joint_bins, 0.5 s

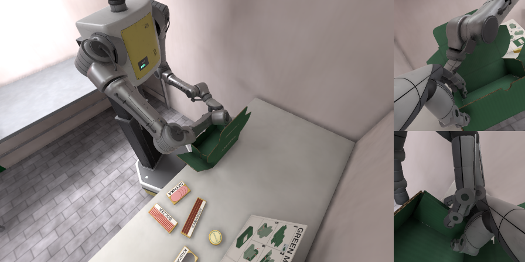R joints 48 20 -89 83 25 -35 31, 553 85 839, 10 -4 -99, 42 91 0, 36, tips 14 24 134, 24 76 135, 6 76 135, -12 77 131. L joints -18 11 -29 114 13 -28 2, 458 91 891, 34 -37 -86, -84 28 -45, 59, tips 12 -13 134, 25 -88 136, 7 -89 135, -12 -74 130. Torso joints 921. Base. Camera 655 -650 1723, -27 58 -77, 93 37 -5

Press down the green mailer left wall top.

128 128 128 128 128 128 128 88 128 128 128 128 128 128 128 128 128 128 128 128 120 113 130 133 113 123 129 146 128 128 128 128 128 128 128 128 128 128 119 129 128 128 128 128
